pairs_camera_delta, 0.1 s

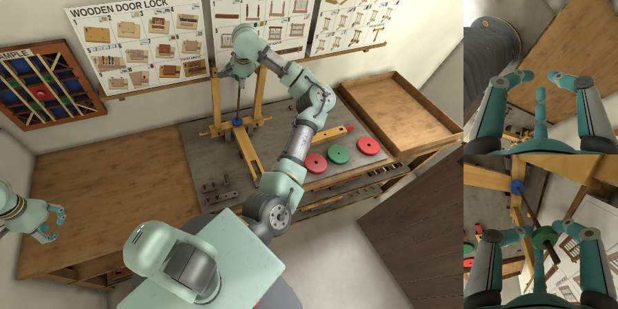R 35 -306 929, -2 14 99, -4 -99 14, 42, tips 0 -24 144, 29 12 145, -29 12 145. L -535 218 695, -1 56 83, -100 -3 0, 27, tips 0 22 146, 19 -11 146, -19 -11 146. Base. Camera 1780, 2 -56 -83

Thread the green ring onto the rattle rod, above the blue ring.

R: position x=-2 y=+25 z=+35 rotation rx=+6.0 ry=-0.6 rz=-0.1 grip=-15 thumb thumb_x=+0 thumb_y=+1 thumb_z=+0 index index_x=-11 index_y=-2 index_z=-3 middle middle_x=+11 middle_y=-2 middle_z=-3 | L: position x=+0 y=+0 z=+0 grip=+1 thumb thumb_x=+0 thumb_y=+0 thumb_z=+0 index index_x=+0 index_y=+0 index_z=+0 middle middle_x=+1 middle_y=+0 middle_z=+0 | base forward=+0 left=+0 turn_left=+0.0
